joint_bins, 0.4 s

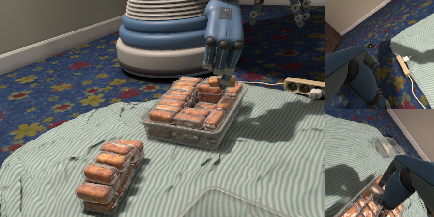R joints 77 13 -2 84 57 33 -2, 443 -546 170, -18 0 -98, 36 -93 -7, 10, tips 27 50 197, 28 101 200, 11 70 108, -19 67 96. L joints 67 -6 43 83 27 66 -49, 498 -96 241, 0 0 -100, -100 0 0, 154, tips 26 17 196, 37 -167 198, 7 -168 200, -22 -169 194. Torso joints 15. Camera 761 -1419 546, -47 76 -45, 87 48 -9

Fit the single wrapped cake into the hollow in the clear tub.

121 133 137 128 163 130 133 12 128 128 128 128 128 128 128 128 128 128 128 128 128 128 128 128 128 128 128 255 128 128 128 128 128 128 128 128 128 128 128 128 128
